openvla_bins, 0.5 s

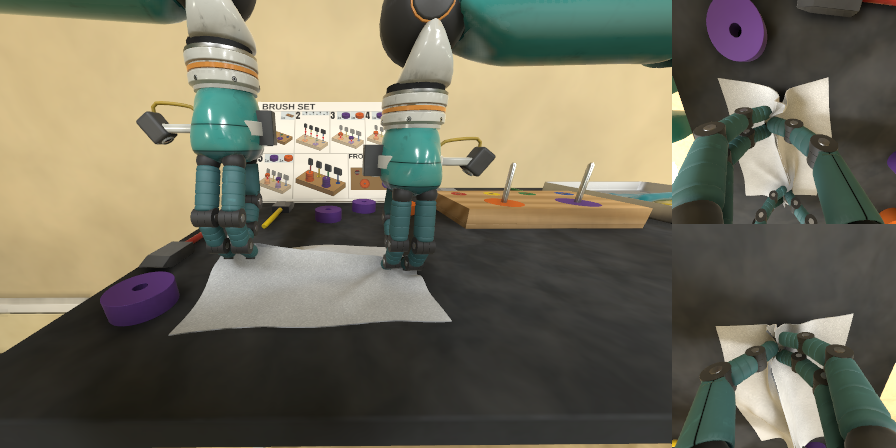R 74 44 270, 0 94 33, 2 33 -94, 0, tips 0 -15 143, 12 2 142, -12 -3 145. L -103 17 258, -1 94 33, 1 -33 94, 0, tips 0 -9 140, 12 -21 145, -12 -21 145. Base. Head 0 20. Camera 155, 0 -94 -34

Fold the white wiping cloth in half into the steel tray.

126 114 123 128 128 128 1 128 128 128 128 128 128 128 128 128 128 128 128 128 128 128 0 128 128 128 128 128 128 128 128 128 128 128 128 128 128
